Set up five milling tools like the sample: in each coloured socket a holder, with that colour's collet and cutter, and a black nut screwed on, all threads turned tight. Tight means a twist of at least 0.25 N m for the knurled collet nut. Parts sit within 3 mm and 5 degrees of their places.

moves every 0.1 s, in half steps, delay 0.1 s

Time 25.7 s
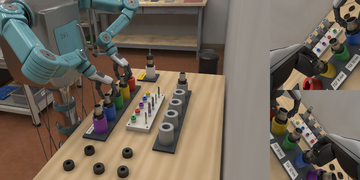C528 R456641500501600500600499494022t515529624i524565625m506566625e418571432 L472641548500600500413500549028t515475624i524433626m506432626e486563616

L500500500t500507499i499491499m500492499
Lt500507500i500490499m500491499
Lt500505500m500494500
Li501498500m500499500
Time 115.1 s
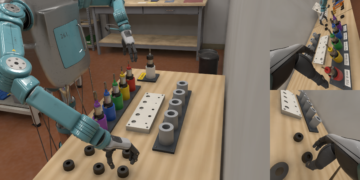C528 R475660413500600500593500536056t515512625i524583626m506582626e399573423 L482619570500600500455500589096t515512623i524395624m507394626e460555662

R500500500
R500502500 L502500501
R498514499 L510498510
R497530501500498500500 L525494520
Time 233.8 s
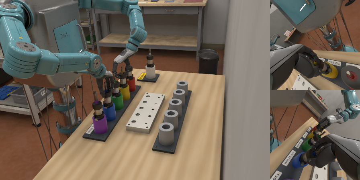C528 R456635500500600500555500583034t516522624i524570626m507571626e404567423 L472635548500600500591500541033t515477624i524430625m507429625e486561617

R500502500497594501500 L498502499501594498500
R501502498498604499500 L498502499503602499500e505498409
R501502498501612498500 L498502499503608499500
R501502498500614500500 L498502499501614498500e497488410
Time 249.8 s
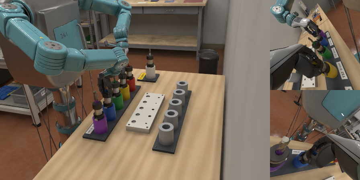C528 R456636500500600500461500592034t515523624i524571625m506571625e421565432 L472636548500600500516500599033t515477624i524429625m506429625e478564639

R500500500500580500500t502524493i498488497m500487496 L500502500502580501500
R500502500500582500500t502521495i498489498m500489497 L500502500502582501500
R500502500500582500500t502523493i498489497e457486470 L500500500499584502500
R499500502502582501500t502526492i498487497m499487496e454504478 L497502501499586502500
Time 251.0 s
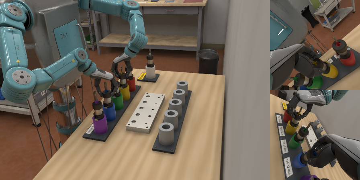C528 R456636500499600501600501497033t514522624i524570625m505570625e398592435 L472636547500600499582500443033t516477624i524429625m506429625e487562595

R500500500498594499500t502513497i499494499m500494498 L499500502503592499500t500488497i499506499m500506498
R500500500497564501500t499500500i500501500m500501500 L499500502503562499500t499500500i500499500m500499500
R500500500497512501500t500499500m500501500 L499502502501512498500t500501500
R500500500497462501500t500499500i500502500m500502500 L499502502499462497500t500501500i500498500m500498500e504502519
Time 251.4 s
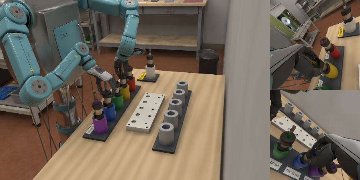C528 R456636500500600501588500452036t513520624i524571625m505572625e401601447 L472636547499600500549501413036t516479624i524428625m506429625e486561588

R500502500499422502500t501499500i500502500m500502500 L500502500500422500500t500501500i500498500m500498500
R500502500499398502500t500497500i500504500m500504500 L502500501500398500500t500502500i500496500m500496500
R498502499499388502500t500495500i500506500m500505500e476412415 L502500501500388500500t500505500i500495500m500495500e506510579
R497500501502386501500t501495500i500504500m501504500 L502500501500386500500
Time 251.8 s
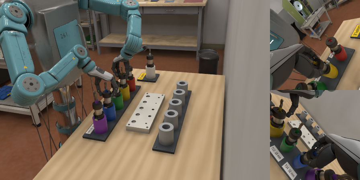C528 R456636500500600499598500519044t514517624i524576625m505576625e397588431 L472636548500600500593500464043t516483624i524424625m506424625e487563600

R498500499502390501500t501498500 L500500500500390500500t500502500e498502591
R501500498502396501500 L500500500498396499500
R501498498502402501500t500501500e546426483 L500500500498402499500
R503498499502410501500 L502500501497408501500
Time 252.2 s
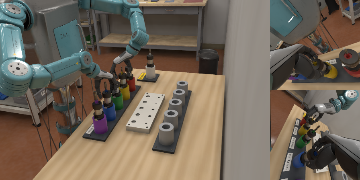C528 R456636500500600499564501576048t515515624i524577625m506578625e402572424 L472636547501600501595499530048t515485624i524422625m506422625e486563618

R504500498502414501500 L500500500497414501500
R503500499502416501500 L500500500498416499500e483486563
R502498501502418501500 L500500500500418500500
R499498502502418501500 L500500500499420502500
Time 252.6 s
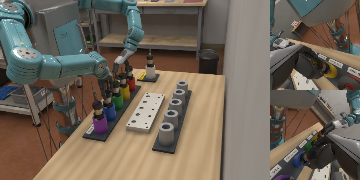C528 R456636500500600500508500600048t515515624i524577625m506578625e412567427 L472636548501600501559499581047t516485624i524422625m506422625e482561632

R500500500500420500500 L497500501497422501500e475512546
R502500501500420500500 L496498499497422501500e461546549
R502500501500420500500 L498498499500420500500e450576543
R500500500498412499500 L502500501500410500500e443590529
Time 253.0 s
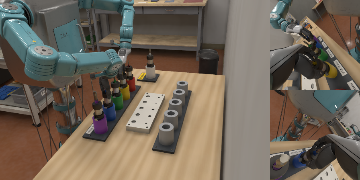C528 R456636500500600501451499587048t515515624i524577625m506578625e423568436 L471636547499600501506499600047t516485624i524422625m506422625e475569641

R500500500498402499500 L503502502501400498500
R500500500498394499500e564488569 L504500501499392497500
R500502500498390499500e562478572 L504498498499388497500
R501500498498388499500 L501498498499386497500
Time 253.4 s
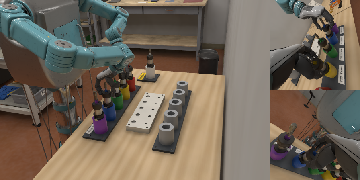C528 R456636500500600501403500522048t515515624i524577625m506578625e436566449 L472636548499600500430499572047t516485624i524422625m506422625e466586638

R500500500498390499500t500502500i500499500m500498500e543482564 L500500500499386497500t500498500i500501500m500501500
R500502500497412501500t500508500i500493500m500493500 L498502499501408498500t500492500i500507500m500507500
R500500500498442499500t500512500i500488500m500488500 L497502501503440499500t500488500i500512500m500512500
R500500500500470500500t500502500i499499500m500499500 L499500502503470499500t500489500i500511500
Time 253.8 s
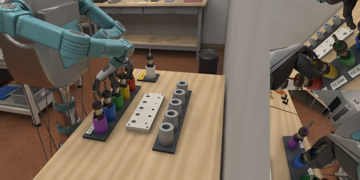C528 R456636500500600500408500460037t515520625i524572625m506572626e442563459 L472636548500600499401500515037t515480624i524428625m506428625e461600623

Rt501510498i499497499m500497498 Lt500495499i499499500m500500499
Rt502522494i498492498m500492496 Lt501483496i498503499m500505497
Rt502531490i498485496m500486495 Lt503472491i498509497m500511495
Rt502529491 Lt503472491i499512497m500513495
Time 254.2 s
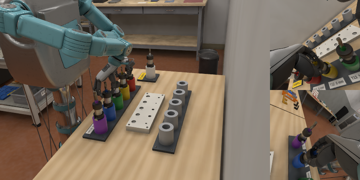C528 R456636500500600500410500456034t515523624i524572625m506571625e443563460 L472636548500600500401500510034t516477624i523428625m506428625e460601621

R500500500500502500500t502530490i499483496m499485495 L501500498500502500500t503470490i499516496m500517494
R500500500500526500500t503530490 L501500498500526500500
R500500500500558500500 L501500498500558500500t502470490
R500500500500588500500e475510458 L501502498500588500500
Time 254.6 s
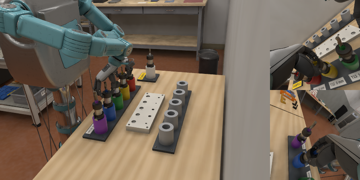C528 R456636500500600500405500468033t515523624i525571625m506571625e441564457 L472636548500600500403500523033t516477624i524429625m507428625e462598627

R500500500500604500500 L500502500500604500500
R500500500500610500500 L500502500500612500500e531410575
R500500500500612500500e445508428 L498502499501614503500
R498500499500608500500 L497502501501608503500
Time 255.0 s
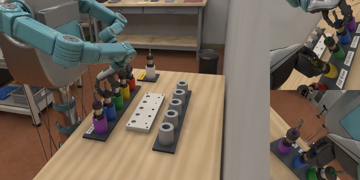C528 R456636500500600500409500541033t515523624i525571625m506571625e432566444 L472636548501600501445499583033t516477624i524429625m507428625e468580641

R498500499502600501500 L497502501499600502500
R500500500503592499500e439498441 L497502501499594502500
R500500500501588498500 L500502500499588502500
R500500500500584500500 L500502500502586501500
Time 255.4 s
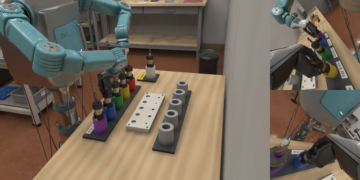C528 R456636500500600500467500594033t514523624i525571625m506571625e419566431 L472636548500600500521499598033t515477624i524429625m507428625e476568639

R500500500500584500500 L500502500502586501500
R500502500500586500500 L499502502499586502500
R499502502502586501500e448504473 L499502502499588502500e525502437
R499500502502586501500e440536485 L497502501502588501500
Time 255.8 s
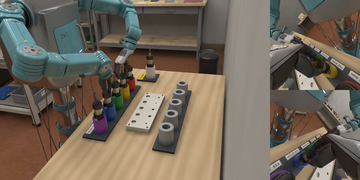C528 R456636500500600499528501596033t514523624i525571625m506571625e408566424 L472636548500600500574500567033t515477624i524429625m507428625e482567628

R499500502502586501500e431568498 L497502501503588499500
R499502502500592500500e432588514 L497502501500592500500
R499502502498602499500 L499502502500600500500
R502500501498610499500 L499502502500608500500t504469489m499515495
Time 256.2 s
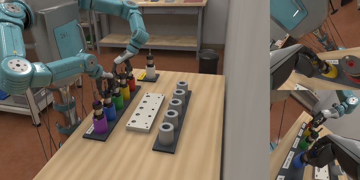C528 R456636500499600500581501558033t513523624i525571625m506571625e396581426 L472636547500600500600500506033t515477624i524429625m507429625e486567611

R502500501500614500500t506530490i497485496m500486496 L497502501501612498500e507484402
R502500501500610500500 L499502502501610498500
R503500499498602499500 L499502504503602499500
R501500498498588499500 L499502504503588499500t498469489e496486446
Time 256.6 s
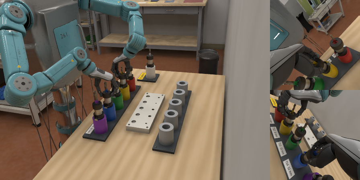C528 R456636500500600501599500485033t510523624i524570625m507571625e396598440 L472636547499600500575500434032t522477624i524429625m506431625e486565594

R501500498497570501500t510530490 L502502504501568498500
R501500498499552502500t513529491i497487497 L502502504501550498500t492469489m500511496
R501500498499536502500t516528492 L503502502501534498500
R500500500499522502500m499487496 L502500501501522498500t489470490
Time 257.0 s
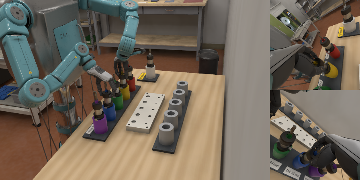C528 R456636500501600501586500449033t507523624i525570625m506571625e398605451 L472636547499600500546500411031t525476624i524429625m504431625e486563588

Rt517527492i497487496
Rt514526492i497488497m500488496 Lt488470490m502511496
hold
Lt487470489
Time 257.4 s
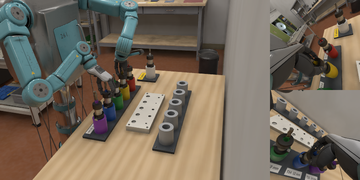C528 R456636500500600500584500446033t512523624i525570625m506571626e399606452 L472636547500600500543501410031t523477624i524429625m504431625e486563587

R500500500500504500500t514526492
R501500498500506500500 Lt488471489
R501502498500508500500
R500502500499508502500
R500500500499510502500 Lt489470489
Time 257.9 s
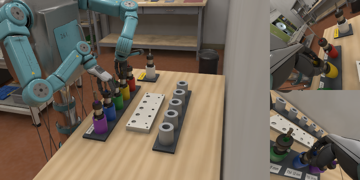C528 R456636500500600500583500444033t513523624i525570625m507571626e399606453 L472636547500600500543501410032t519477624i524429625m504431625e486563587

R501500498500510500500
R501502498500510500500
R501500498500510500500t514527492
R501500498500510500500
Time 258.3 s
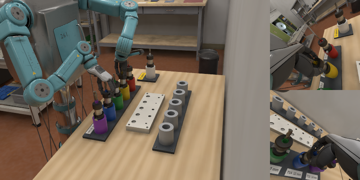C528 R456636500500600500580500440034t514522624i525571625m507570625e400607455 L472636547500600501543501410032t517477624i524429625m504431625e486563587

R502500501500508500500
R502500504500508500500
R502500504500508500500e487518525
R503500502500508500500e476526534
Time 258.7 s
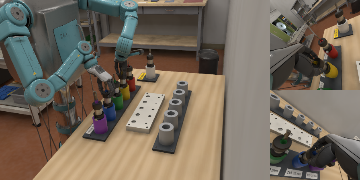C528 R456636500500600500577500437033t514522624i524571625m507570625e399609457 L472636547500600501543501410032t516477624i525429625m504431625e486563587

Re477522533 Lt491471490m502512496
R503500502501506498500
Rt514527491i497487496m499489496
hold
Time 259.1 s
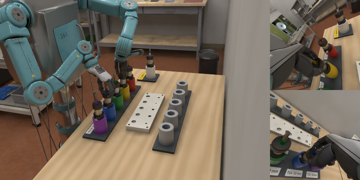C528 R456636500500600500576500434033t514522624i524571625m506570625e395611461 L472636547500600501543501410032t515477624i525429625m505431625e486563587

hold
Rt514529491i497486496
Rt514530490i497485496m499488496
hold
Rt509517496i499491498m499493498 Lt495483496i499508498m501506498
Rt501502500i500499500m500499500 Lt500498500i500501500m500501500
Rt500499500i500501500m501501500 Lt500501500i500499500m500499500
Rt501499500i500502500m501502500 Lt500501500i500498500m500498500
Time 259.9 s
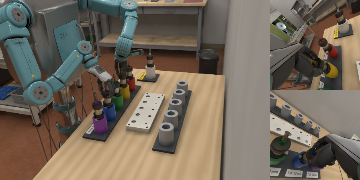C528 R456636500500600500575500434036t512520625i524571625m506570625e395611461 L472636547500600501542501409036t516480625i525428625m505430625e486562587

Rt502499500i500503500m500503500 L502502501t499501500i500498500m500498500
Rt502499500i500503500m500503500 L502502501500502500500t499501500i500497500m500498500
Rt502493500i500508500m500507500 Lt500507499i500493500m501492500
Rt502493500i500505500 Lt500507499i499495500m501492500
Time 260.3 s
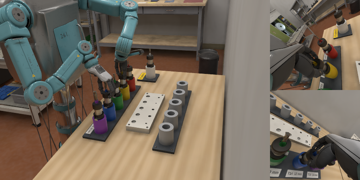C528 R456636500500600500575500434047t514515625i524577625m507576625e396611461 L472636548500600501541501409046t515484624i525422625m505424625e486563587

Rt502495500 Lt500505500m501495500
Rt501500500 Lt500501500
hold
R500498500e492508511 L500496500t500499500
R501488503e478520536 L500488500t500499500
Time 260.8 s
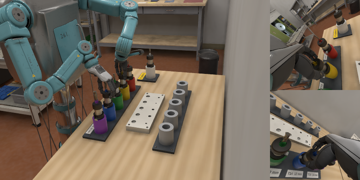C528 R456636500500600500575500434051t516514625i524579625m507579625e395612462 L472636548500600501541501409051t515487624i524421625m506421625e486562587

R501474503e463532571 L500474500
R500458490498496499500e464528570 L504462505500490500500
R499442470498486499500e476516542 L515454517500466500500
R500432447497472501500e489502502 L525456530500444500500
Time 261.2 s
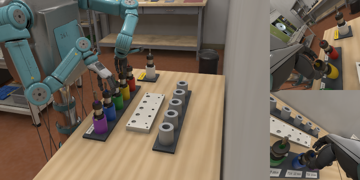C528 R456629499500600501576500436050t516514625i524579625m507579625e389617474 L473630548500600500546500411050t515486624i524421625m506421625e487559591

R503434426499460502500e495490455 L533466537500428500500
R504442413500452500500 L536474542500418500500
R505448406500448500500 L536480542500416500500e500488590
R503464405498446499500 L536482542500416500500e495488591
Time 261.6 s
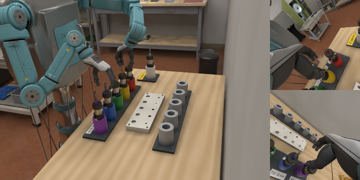C528 R457616483500600501592501461050t516514625i524579625m507579625e387613460 L480623557500600500586500448050t515486624i524421625m506421625e488556609

R503494405498446499500 L538482543500416500500e488490591
R501520403500446500500e428462428 L537484545499416502500e482492592
R502534402500444500500e433460439 L535486544499416502500e476490591
R502540402500444500500e450460446 L536486542500416500500
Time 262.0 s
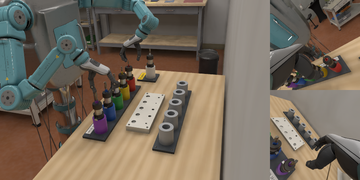C528 R458616462499600500600501501050t516514625i524579625m507579625e374605444 L487619566500600500600500508050t515486624i524421625m506421625e485554628

R504540403501448498500 L538486543500418500500
R503534415501456498500 L538490543500418500500
R502526438500466500500 L535492544500416500500
R501516460500476500500 L535494544500416500500
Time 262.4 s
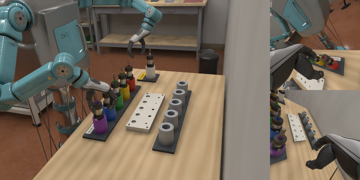C528 R459623443500600500594500535050t516514625i524579625m507579625e370598436 L495617575500600501577500564050t515486624i524421625m506421625e476552645

R502512477500486500500 L538496543498416499500e446486570
R501506488498492499500 L538496543498416499500e448482561
R501502496 L538494543500416500500
L535494544500418500500
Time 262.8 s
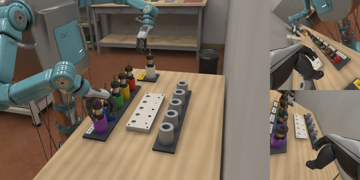C528 R459625438500600500589500545050t516514625i524579625m507579625e371596435 L504615585500600500517500599050t515486624i524421625m506421625e465549659

L535496541500420500500
L529496535500430500500
L522496528500446500500
L516498519500462500500
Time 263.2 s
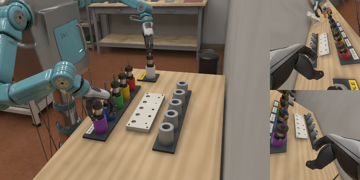C528 R459625438500600500590500544050t516514625i524579625m507579625e371596435 L510615593499600500467500594050t515486624i524421625m506421625e457548665

L511498512500476500500
L505500506501486498500
hold
L500500500500500500500
